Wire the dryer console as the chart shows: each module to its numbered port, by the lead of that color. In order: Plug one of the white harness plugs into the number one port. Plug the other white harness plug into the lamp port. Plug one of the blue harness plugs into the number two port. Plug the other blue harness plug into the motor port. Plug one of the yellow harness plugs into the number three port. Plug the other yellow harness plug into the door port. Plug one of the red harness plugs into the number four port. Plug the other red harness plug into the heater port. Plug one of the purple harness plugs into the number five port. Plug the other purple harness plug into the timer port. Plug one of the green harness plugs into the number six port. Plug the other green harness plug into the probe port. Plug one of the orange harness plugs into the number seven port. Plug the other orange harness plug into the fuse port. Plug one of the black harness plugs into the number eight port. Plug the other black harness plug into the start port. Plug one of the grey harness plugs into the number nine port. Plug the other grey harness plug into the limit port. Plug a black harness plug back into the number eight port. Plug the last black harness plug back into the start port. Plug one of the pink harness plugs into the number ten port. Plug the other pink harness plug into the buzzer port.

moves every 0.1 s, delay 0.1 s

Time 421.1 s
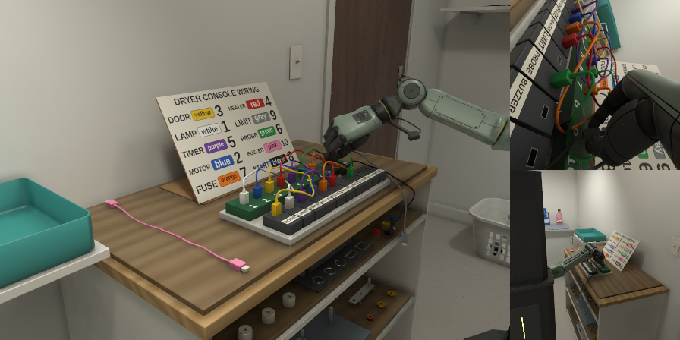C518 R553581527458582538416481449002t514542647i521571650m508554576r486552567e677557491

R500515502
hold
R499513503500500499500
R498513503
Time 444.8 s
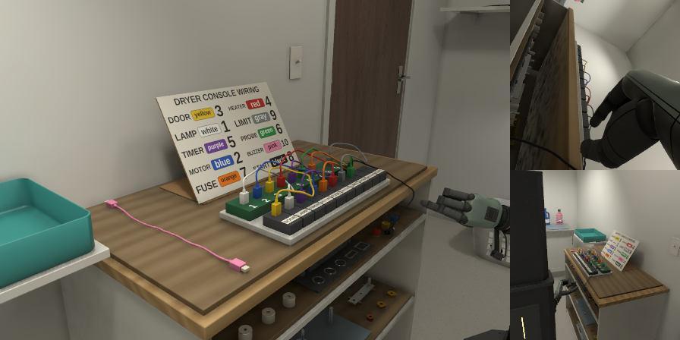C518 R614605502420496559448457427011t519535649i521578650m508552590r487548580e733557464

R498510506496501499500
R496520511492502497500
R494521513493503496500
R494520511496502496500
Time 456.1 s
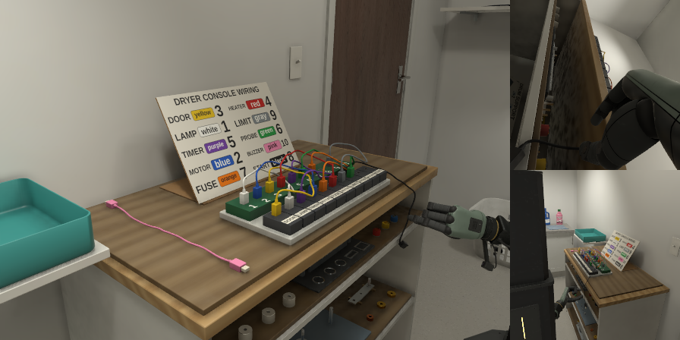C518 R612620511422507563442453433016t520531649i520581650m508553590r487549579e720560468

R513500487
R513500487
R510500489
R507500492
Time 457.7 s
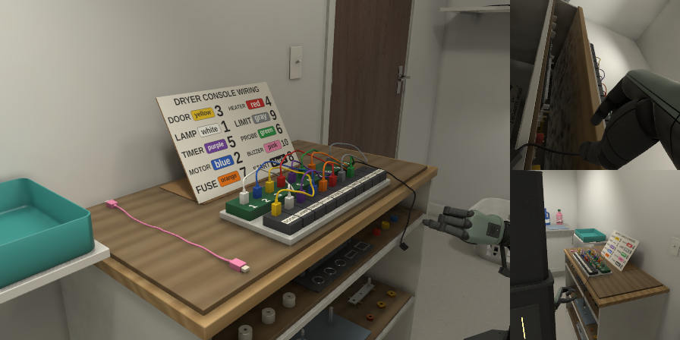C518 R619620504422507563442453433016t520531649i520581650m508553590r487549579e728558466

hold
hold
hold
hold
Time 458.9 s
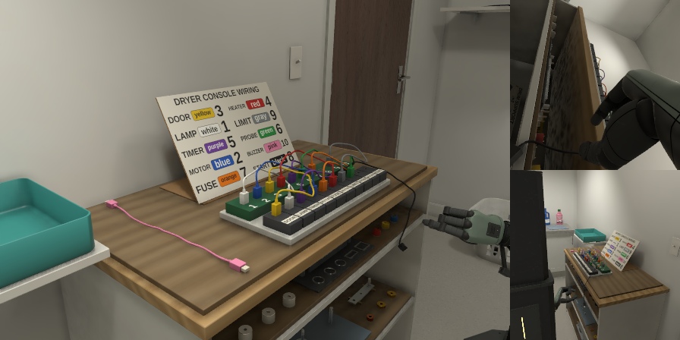C518 R619620504422507563442453433016t520531649i520581650m508553590r487549579e728558466

hold
hold
hold
hold
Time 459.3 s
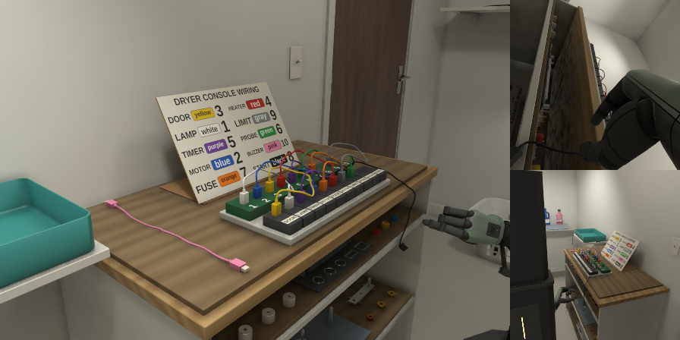C518 R619620504422507563442453433016t520531649i520581650m508553590r487549579e728558466

hold
hold
hold
hold
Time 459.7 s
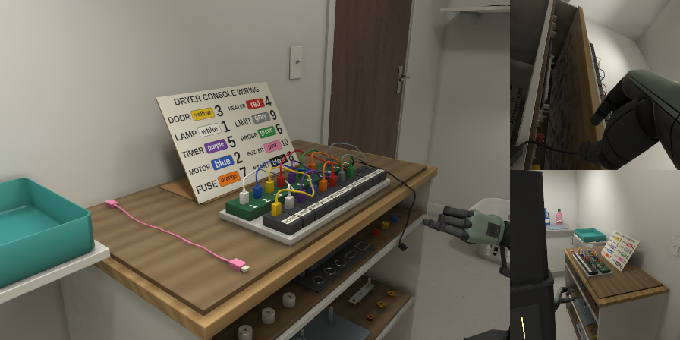C518 R619620504422507563442453433016t520531649i520581650m508553590r487549579e728558466

hold
R500500499
R498500496503498499500
R496500490507496499500
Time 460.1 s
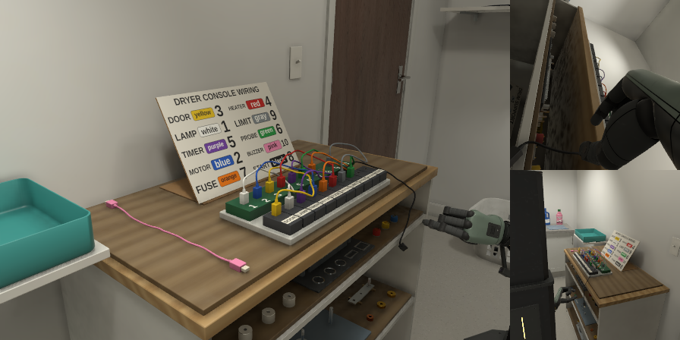C518 R619620504422507562442454433016t520531649i520581650m508553590r487549579e728558466

R492500483512493498500
R490500475516490497500
R490501468521487498500
R490502464524484498500
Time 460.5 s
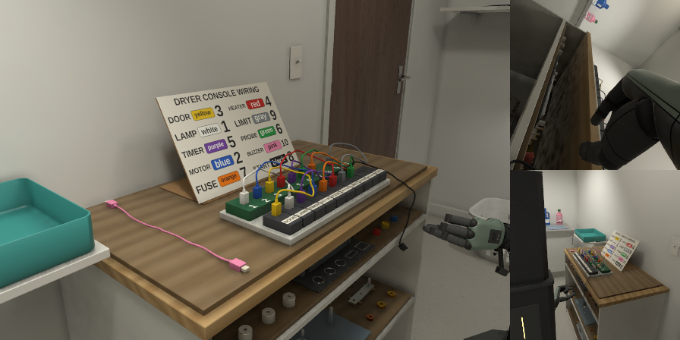C518 R615620494415497553450471419016t520531649i520581650m508553590r487549579e728559467

R492504462525483499500
R494505462525483500500
R496506462525483501500
R498506462525483502500
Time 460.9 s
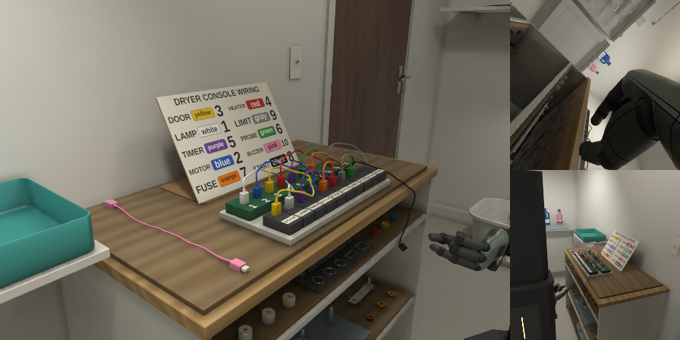C518 R612621477406482527471506404016t520531649i520581650m508553590r487549579e727559470

R501508463525482503500
R504509464525481504500
R506511466524481505500
R507512467524481506500
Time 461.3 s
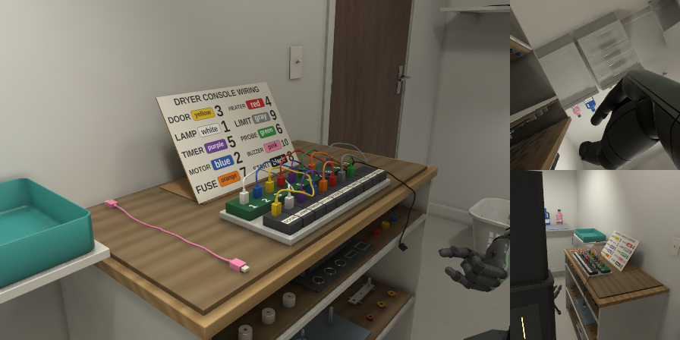C518 R613624459404472493495541409016t520531649i520581650m508553590r487549579e725560472

R510513469524481506500
R512514471523481507500
R514515473522480508500
R515516475522479508500
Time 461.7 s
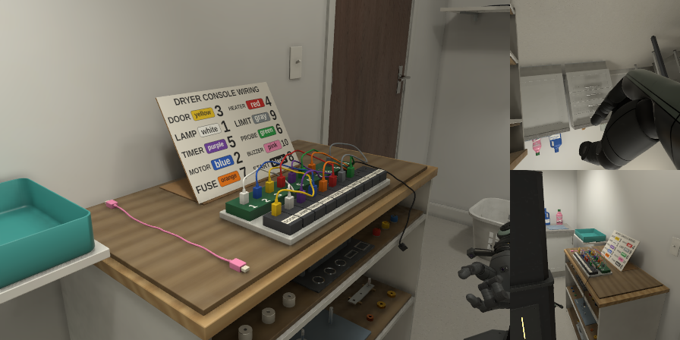C518 R618630444415471457511570430016t520531649i520581650m508553590r487549579e724560474

R516517478522479508500
R517517480521479509500
R518517483520479510500
R518518486519479510500
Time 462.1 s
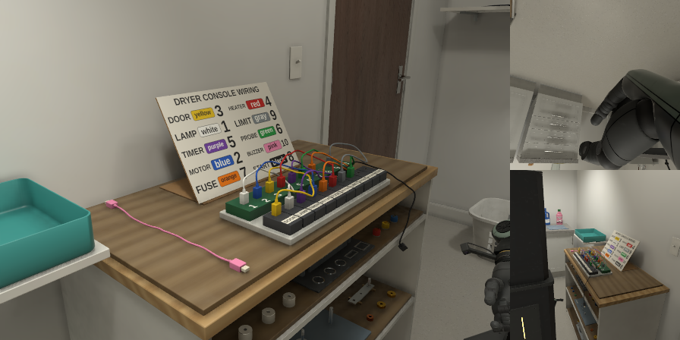C518 R626638433437480425517591461016t520531649i520581650m508553590r487549579e722560475

R519519490519478509500
R519519492518478509500
R519519495518478510500
R519519498518477510500
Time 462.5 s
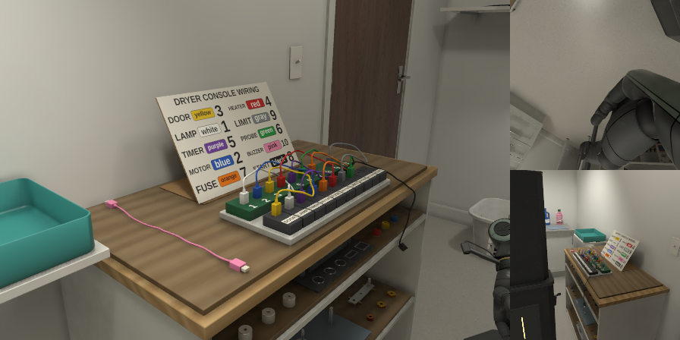C518 R636647428468496405510599493016t520531649i520581650m508553590r487549579e720561477

R518519501517477510500
R517519504516476510500
R516519507516476509500
R515518510516476509500
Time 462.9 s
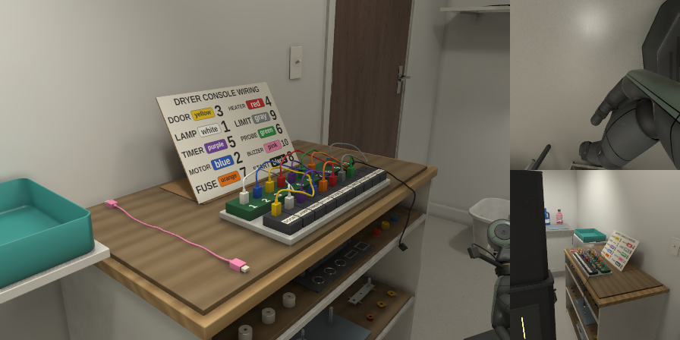C518 R646657429503519402491598519016t520531649i520581650m508553590r487549579e718561478

R514516512516475509500
R512516515516475509500
R509515517515475508500
R507513519515474508500
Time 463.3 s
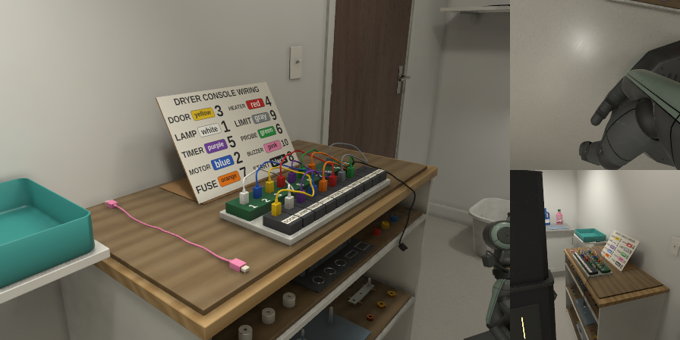C518 R653665436533544416468589533016t520531649i520581650m508553590r487549579e716561479

R505512522515474507500
R504510524515475507500
R501508525515474507500
R498507526515474506500
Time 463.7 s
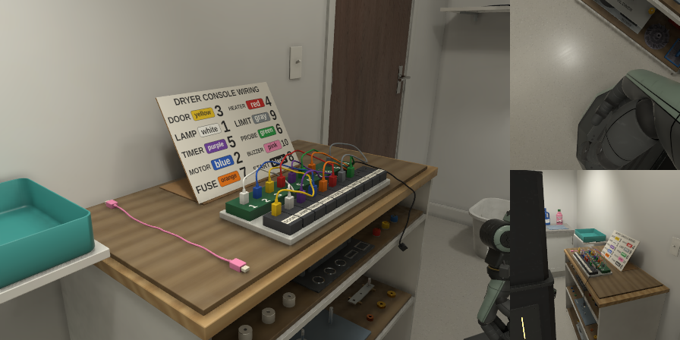C518 R656671447555565447444576534016t520531649i520581650m508553590r487549579e714561479

R495504527515474505500
R493502527515474505500
R489499528516474504500
R487497528516474504500
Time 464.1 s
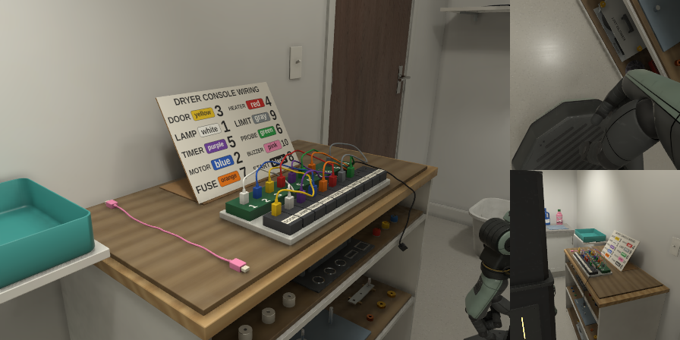C518 R654673461562577487427564524016t520531649i520581650m508553590r487549579e712562479

R485494527516475503500
R482491526516475503500
R479488525517475503500
R477485524518475502500
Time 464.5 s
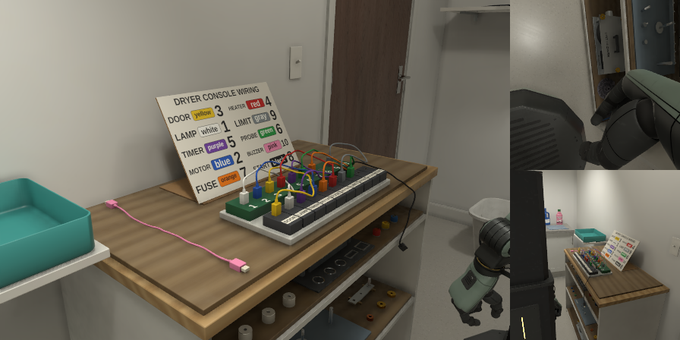C518 R646670475555578530417556508016t520531649i520581650m508553590r487549579e709562479

R475482522518476502500
R474480520518477502500
R472477517519477501500
R471474514519478501500
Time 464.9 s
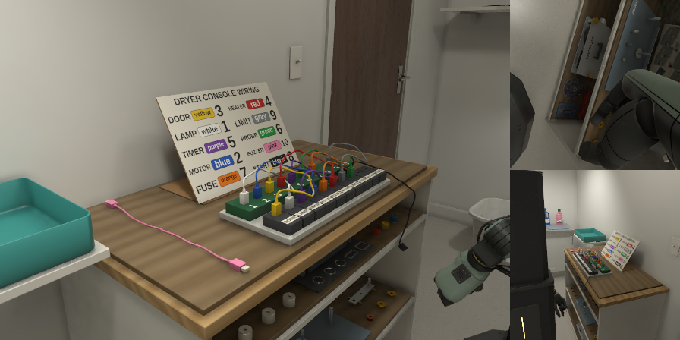C518 R634661487535566566416553492016t520531649i520581650m508553590r487549579e708562479

R470471512520479501500
R470469510520479501500
R470471512518482501500
R471476516516486501500
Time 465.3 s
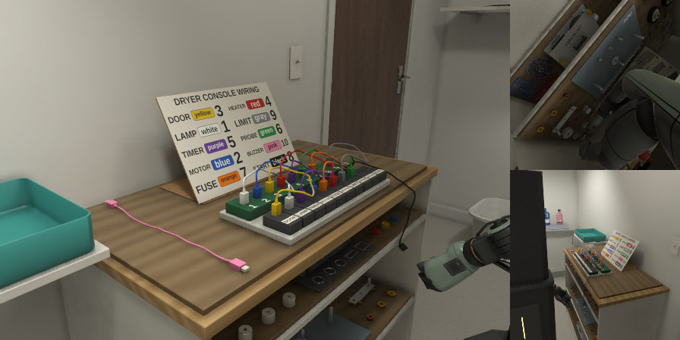C518 R619647493509543590419556481016t520531649i520581650m508553590r487549579e706562478

R475485521512490501500
R481493523508493500500
R488498521
R493501517
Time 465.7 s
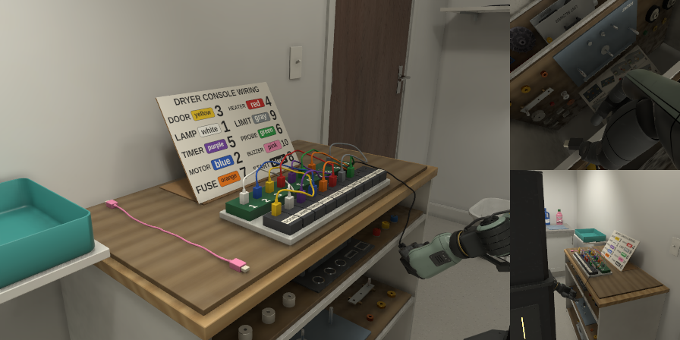C518 R608641502496528596422559480016t520531649i520581650m508553590r487549579e703562478

R498502509
R500502503
R501501500
hold
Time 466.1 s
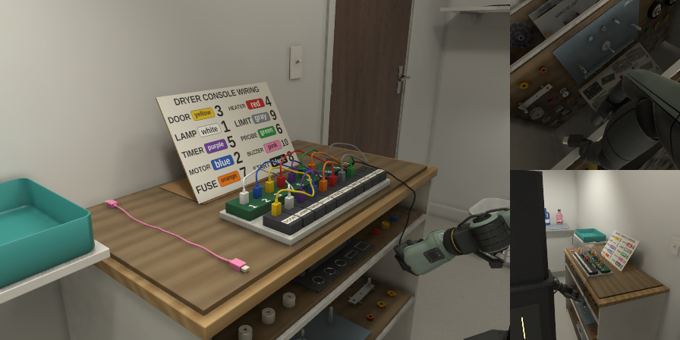C518 R607641506496528596421558480016t520531649i520581650m508553590r487549579e702562478

R500500501
R500501505500499501500
R500502509499499502500
R500504514499499502500
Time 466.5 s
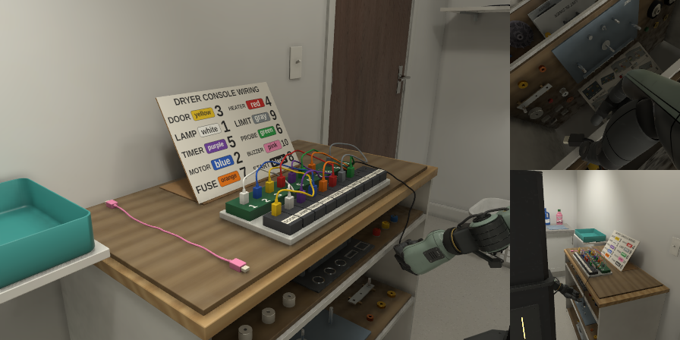C518 R607642507495528596421558479016t520531649i520581650m508553590r487549579e703562478

R499504517499499502500
R500504516
R500504513
R500503510
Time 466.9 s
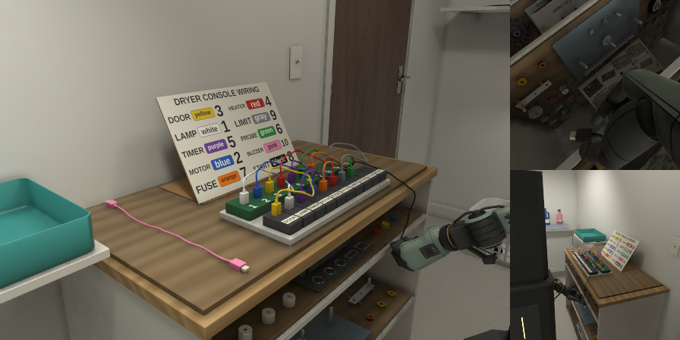C518 R607643514494530595420556477016t520531649i520581650m508553590r487549579e705562478

R499502507
hold
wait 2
R500500500t500504500i500497500
Rt500505500i501496500
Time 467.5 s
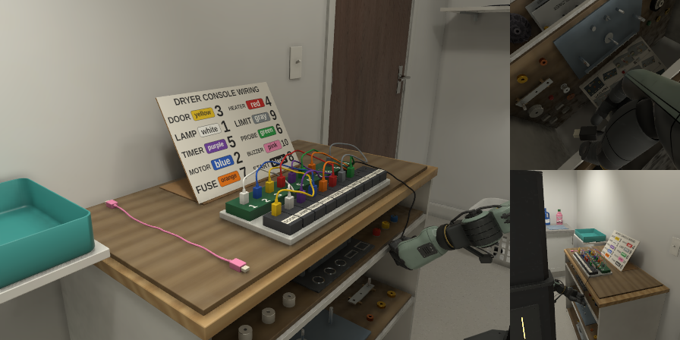C518 R606644516494529595420556477016t520531649i520581650m508553590r487549579e704562478

Rt500505500i501496500
Rt500505500i501496500
Rt500504500i500496500
Rt500504500i500496500
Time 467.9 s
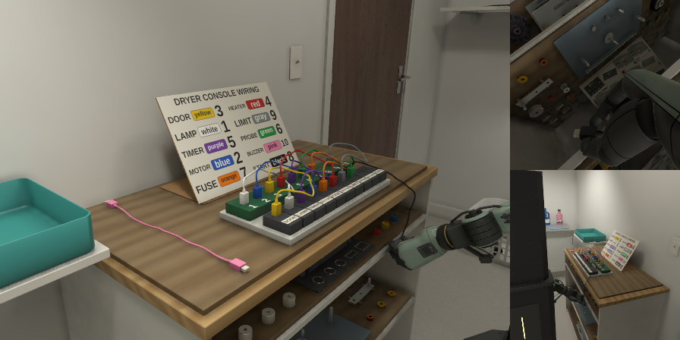C518 R606644516494529595420556477007t520538649i521576650m508553590r487549579e704562478

Rt500505500i500496500
Rt500506498i500495498m500500499
Rt502518494i503483494m500500496r500500497
Rt503529488i505472488
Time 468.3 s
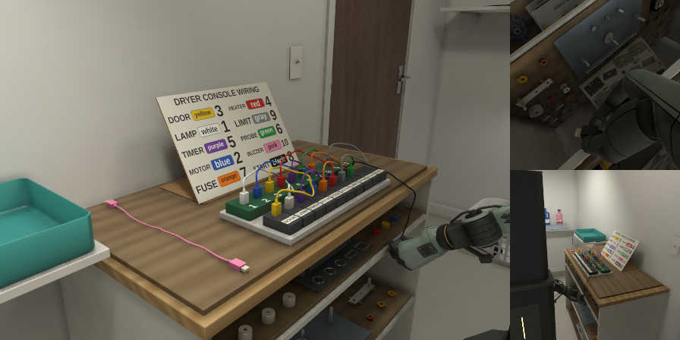C518 R606644516494530595420556477004t520540649i521574650m508553589r487549579e704562478

Rt504532486i506470487m500500496r500500496
Ri506469486m500500496r500500497
Rm500500496r500500497
Rm500500496r500500497
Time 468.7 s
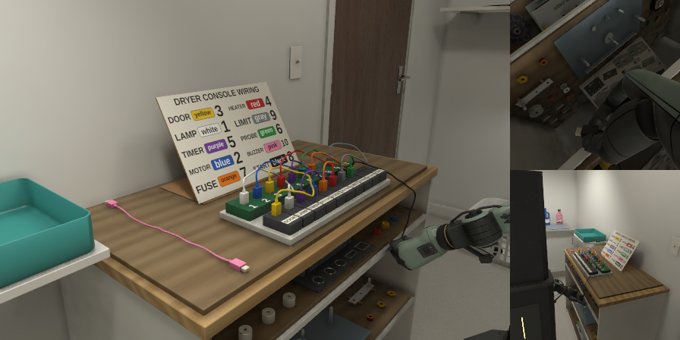C518 R606644516494530595420556477001t520542648i521573649m508553584r487549575e704562478

Rm500500496r500501497
R502499499
R504497496500499500500m500500497r500501497
R509494492501499500500m500500497r500501497
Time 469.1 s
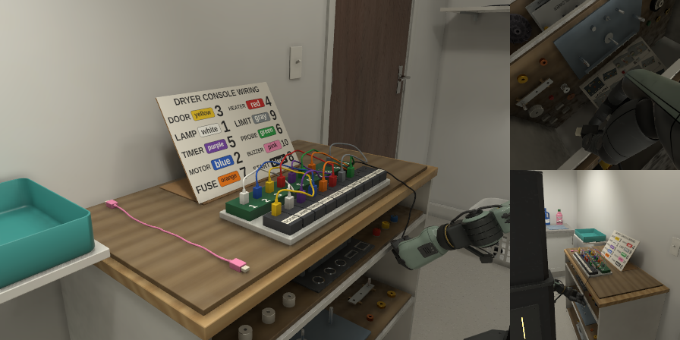C518 R607644516493530595420556477002t520542648i521573649m508553579r487550571e705562478

R514491488503499500500
R514486484501500499500m500501498r500501498
R513482480498503497500
R507478478493507494500
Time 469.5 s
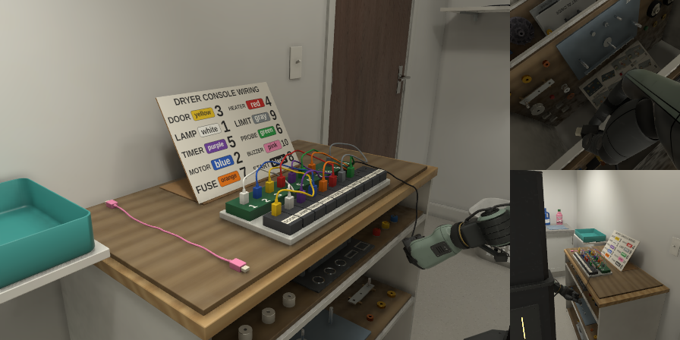C518 R612639510493529596421557477002t520542648i521573649m508554576r487551568e711562480

R501475478487511491500
R496474478482512488500
R494474479478510486500
R492474480475507485500
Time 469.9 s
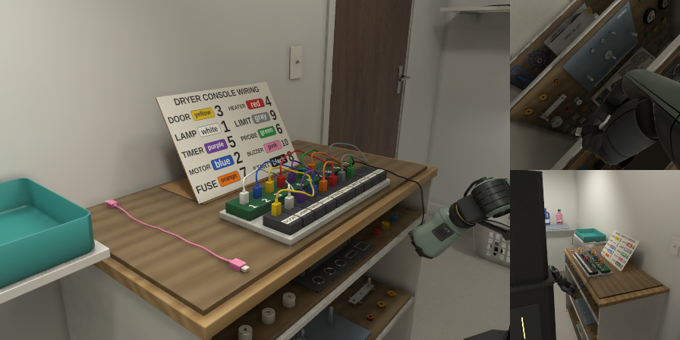C518 R614629500512548587426563475002t520542648i521573649m509554576r487551568e709562479

R493474481474503485500
R494475483474500486500
R494476484475496488500
R495475489478495494500
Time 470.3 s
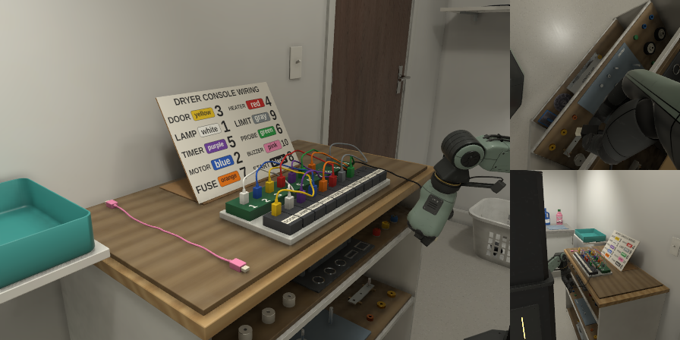C518 R612619490526573563440563451002t520542648i521573649m509554576r487551568e699562478

R498472496482496502500
R502470503488499510500
R506468510494503517500
R507465516498507522500
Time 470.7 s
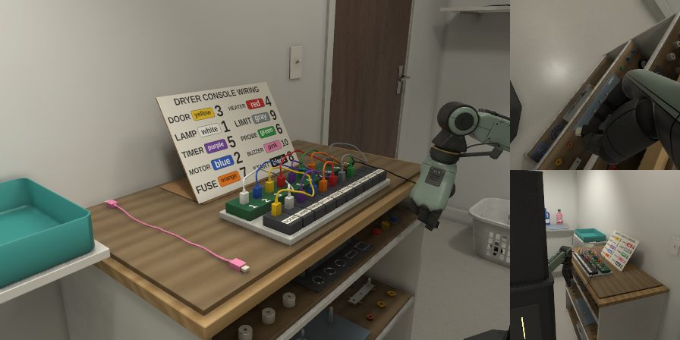C518 R612607489516587546438545435002t520542648i521573649m509554576r487551568e699562479

R507463519500511525500
R507460521502512526500
R508458523503512525500
R508460522502512523500
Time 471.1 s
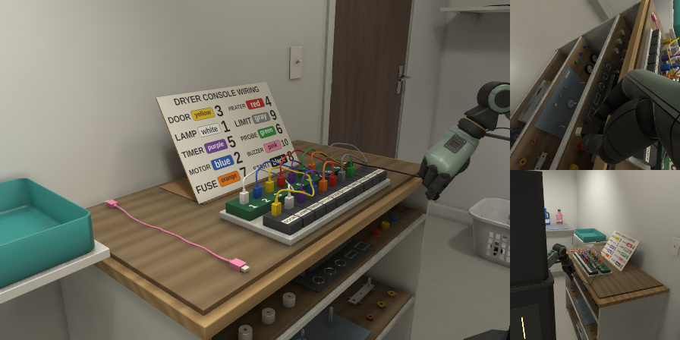C518 R614591497490589545417518447002t520542648i521573649m509554576r487551568e719561476

R506465520502510520500
R504471516503508516500
R503480511502506511500
R502489507501504506500
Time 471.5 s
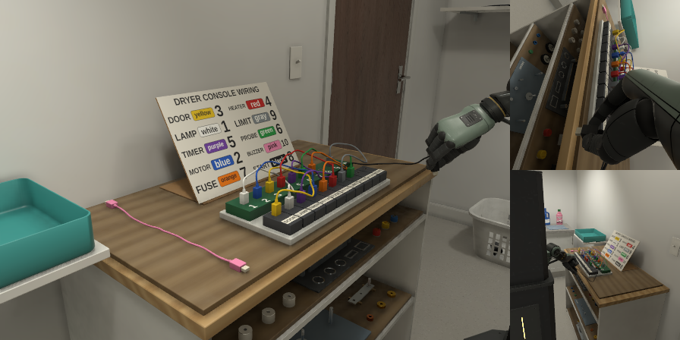C518 R616576504473583549409495459002t520542648i521573649m509554576r487551568e733558470

hold
R499499501
R500500500501500500500
R500500500
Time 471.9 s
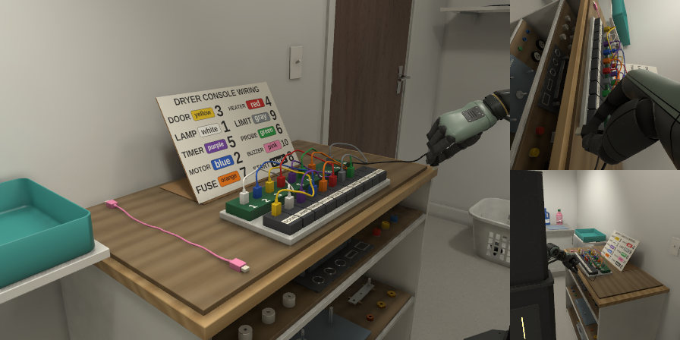C518 R616574506471582550408492461002t520542648i521573649m509554576r487551568e736557469

hold
hold
B495500499
B484500498
B471500496
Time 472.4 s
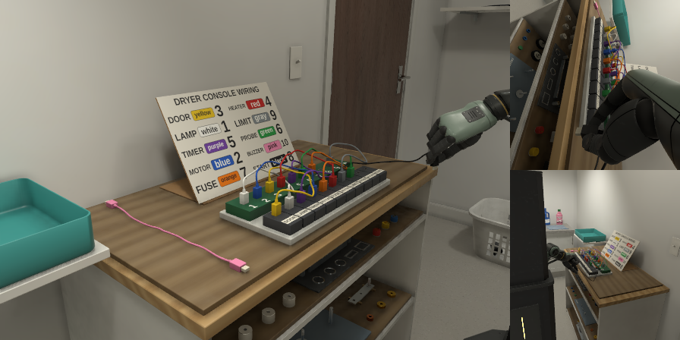C518 R616574506472581551408493461002t520542648i521573649m509554576r487551568e736557470

B460500493
B456500492
B459500493
B467500494
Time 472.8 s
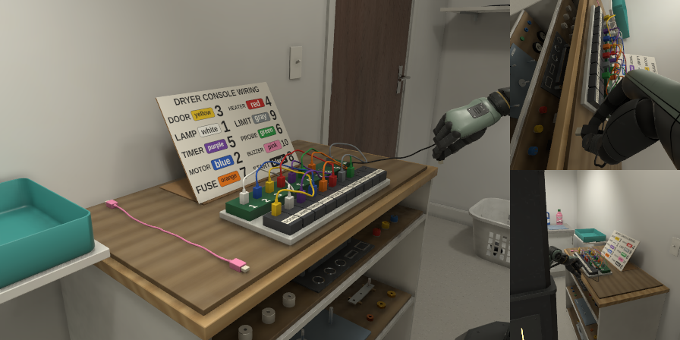C518 R627574520472581551408492462002t520542648i521573649m509554576r487551568e746557482

B480500496
hold
hold
hold
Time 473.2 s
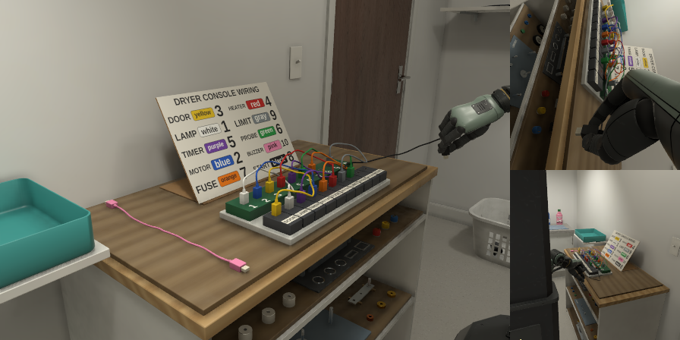C518 R633574529473581551407492463002t520542648i521573649m509554576r487551568e752557489

hold
hold
B500500500
hold
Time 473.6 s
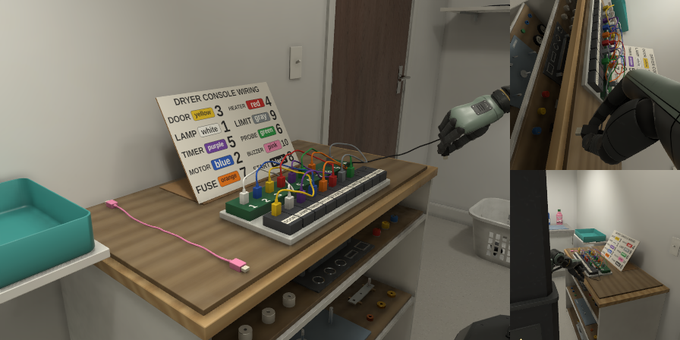C518 R633574528473581551407492463002t520542648i521573649m509554576r487551568e751557489

R500499500499501501500
R502496501497502502500
R504493503493504504500
R505489505488506506500
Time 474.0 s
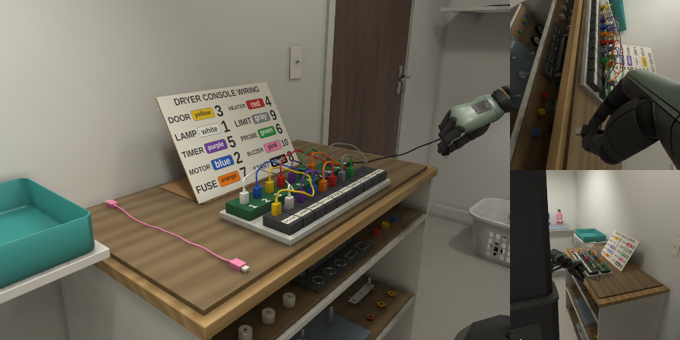C518 R633574529472582550407490465002t520542648i521573649m509554576r487551568e752557488

R507485506485508509500
R509483507482510511500
R510483508479512513500
R510484508477513514500
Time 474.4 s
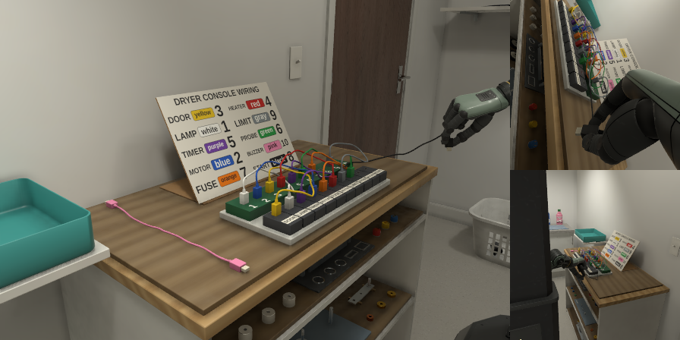C518 R636568530466588534406472480002t520542648i521573649m509554576r487551568e752555480

R510484508477513515500
R510484508478512515500
R510484508479511514500
R511482508480511514500
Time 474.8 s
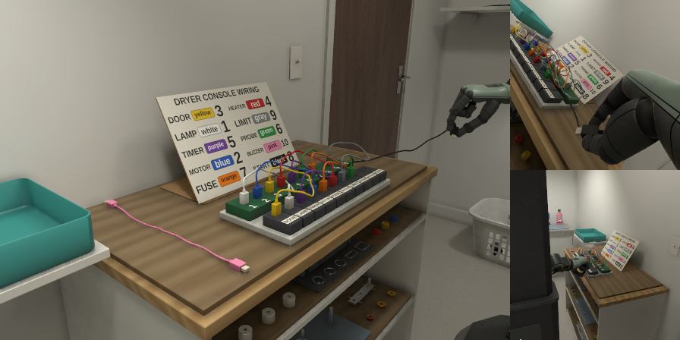C518 R640560533451586511414450512002t520542648i521573649m509554576r487551568e749553468

R512481508481511514500
R513481508482511514500
R513482508483511515500
R513484508486513515500
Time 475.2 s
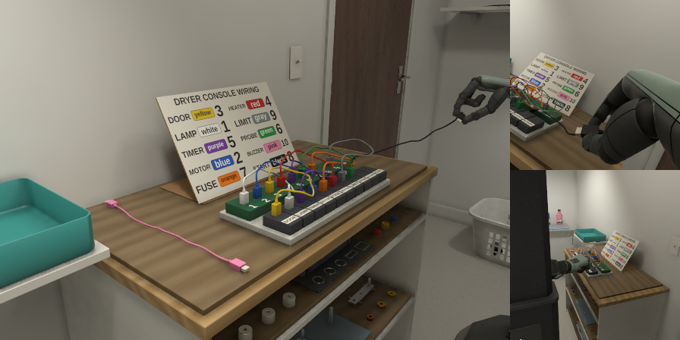C518 R644551536434575496431441542002t520542648i521573649m509554576r487551568e744550457

R512486509489514513500
R511488509492514511500
R511490509494514510500
R512491509494513509500
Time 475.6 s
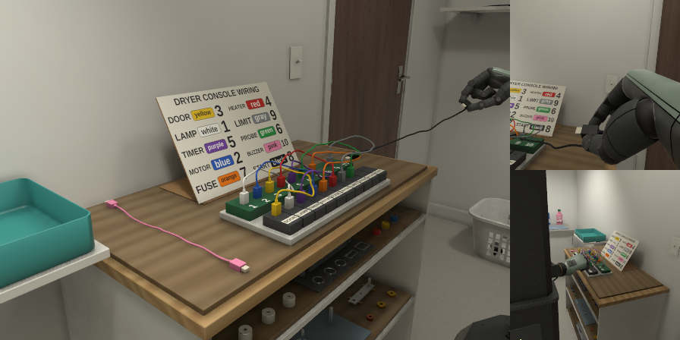C518 R649544540419559499454439564002t520542648i521573649m509554576r487551568e742545446

R511491509495511509500
R510491509496510508500
R511492509496510508500
R511491509496509508500
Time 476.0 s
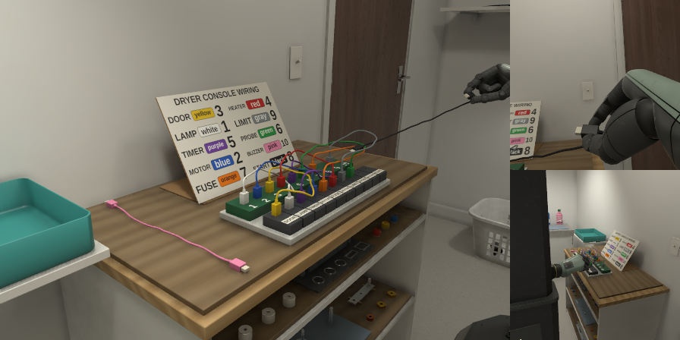C518 R653539544413548509475440576002t520542648i521573649m509554576r487551568e744540439

R511491509496509508500
R511490509496509508500
R511490509496508508500
R511491509497506507500
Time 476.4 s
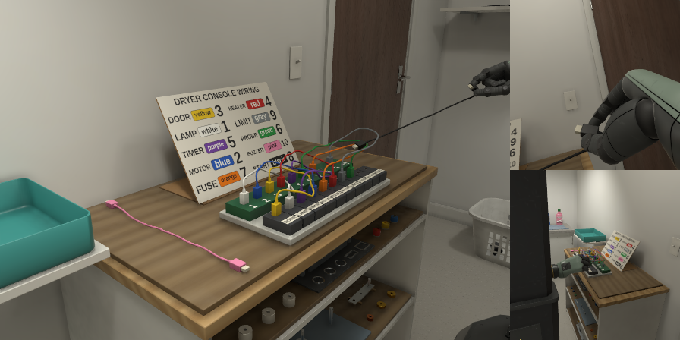C518 R658535548409538518493443582002t522542648i521572649m509554576r487551568e747537437

R509493507498505506500
R506495505498504504500t501531487r500501500
R503498503499502502500
R501499501500501501500
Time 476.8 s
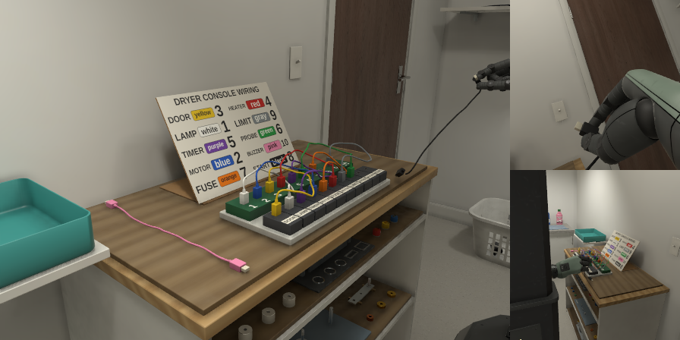C518 R661532552408530523504446584002t521542648i521572649m509554576r487551568e747536435

hold
hold
hold
hold
